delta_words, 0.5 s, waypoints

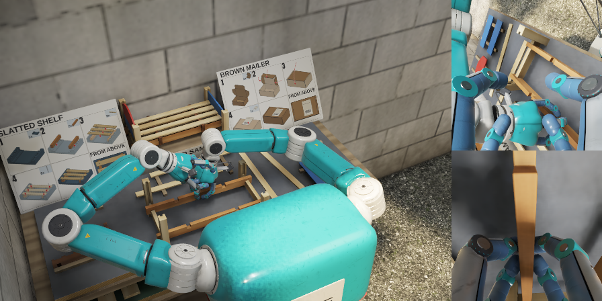R -106 1216 1165, -24 96 -13, -35 -21 -91, 14, tips 0 -14 122, 13 0 123, 0 13 122, -14 0 123. L -82 1043 1076, 70 66 27, 16 23 -96, 53, tips 0 33 123, 34 0 123, 0 -33 123, -33 0 123. Base. Camera 1293, -1 66 75, 100 2 0

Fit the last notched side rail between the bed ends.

R right 2 down 2 near 1 close 14t500519487i472501482m498471478r530501479 L open 1t500500500i500500500m500500500r500500500 B500500500
